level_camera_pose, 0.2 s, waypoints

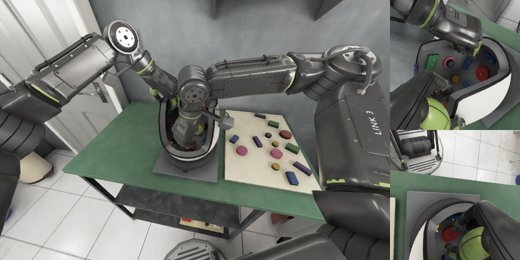R 8 335 318, 34 76 56, -62 63 -47, 10, tips 15 29 125, 15 65 126, 7 43 74, -10 40 66, -21 39 60. L -104 258 415, -12 91 40, -95 -23 24, 26, tips 11 -23 124, 19 -64 125, 5 -63 125, -10 -43 56, -22 -41 51. Base. Camera 507, 0 68 73, 100 0 0
R502584330534576556438563453010t500500500i500500500m500500500r500500500l500500500 L474564354488591540405477524026t500500500i500500500m500500500r500500500l500500500 B500500500

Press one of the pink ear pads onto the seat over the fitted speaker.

R507583317496595531423517439013t500494500i500505500m500500499 L475565354489591540406477525012t509447471i500528487m500526485r500501500l501501501 B500500499
